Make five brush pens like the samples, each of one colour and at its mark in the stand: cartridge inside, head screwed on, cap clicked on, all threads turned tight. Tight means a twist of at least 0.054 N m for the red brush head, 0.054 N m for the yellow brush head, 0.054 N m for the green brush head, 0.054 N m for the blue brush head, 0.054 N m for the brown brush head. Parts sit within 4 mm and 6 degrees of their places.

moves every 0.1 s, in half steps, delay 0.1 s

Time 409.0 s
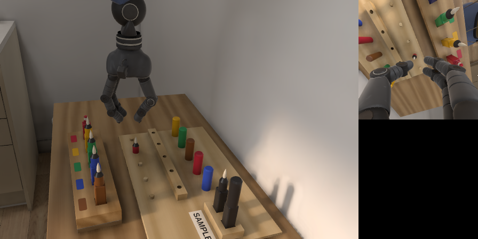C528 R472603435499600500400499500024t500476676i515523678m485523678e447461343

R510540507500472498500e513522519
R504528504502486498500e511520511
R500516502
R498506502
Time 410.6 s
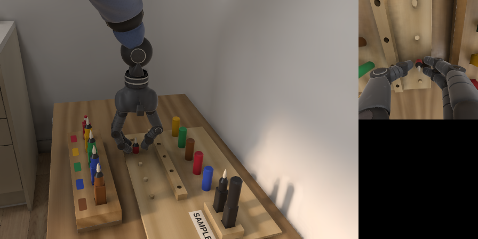C528 R474625436499600500402499481024t500476676i515523678m485523678e453473349

hold
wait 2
Rt500506500i500492501m500492501
hold
Ri500491500m500491500
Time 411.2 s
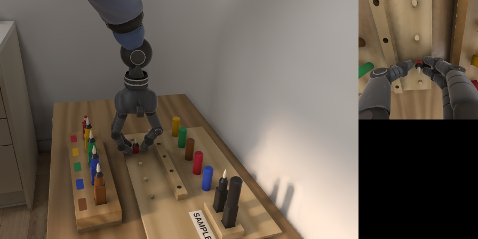C528 R474625436499600500402499481018t500479676i515519679m485519678e454474349

hold
hold
hold
Ri500497499
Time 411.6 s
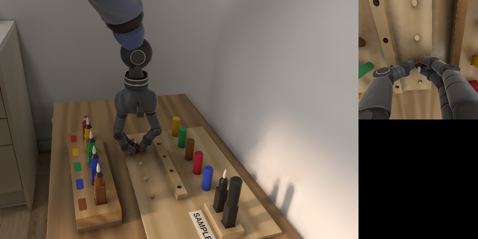C528 R474625436499600500402499481009t500482676i515513678m485513678e454474349

Rt500501501m500498500
Ri500496499
Rm500497499
Ri500497499
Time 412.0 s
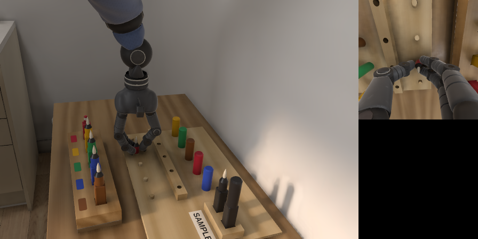C528 R474625436499600500402500481008t500481677i515512678m485512678e454474349

Rt500503498i500498499m500498498
hold
hold
hold
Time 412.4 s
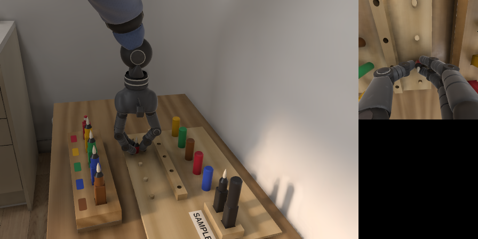C528 R474625436499600500402499481007t500482677i515512678m485511677e454474349

R498500502
hold
hold
hold
